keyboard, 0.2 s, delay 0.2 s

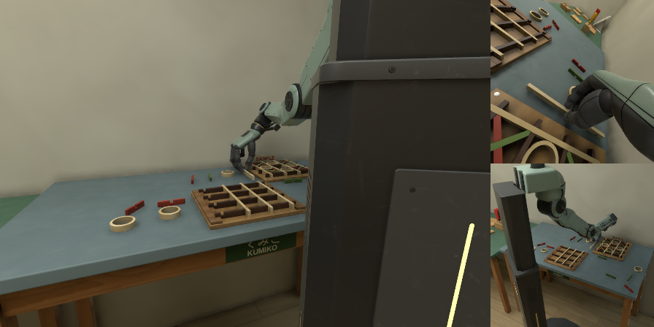R -6 248 1015, 0 100 0, -94 0 -35, 4, tips 20 44 149, 31 67 150, 9 67 150, -13 49 72. Base. Camera 278, 0 22 98, 100 0 0

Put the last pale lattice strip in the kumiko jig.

> a3 r20 s10 x4
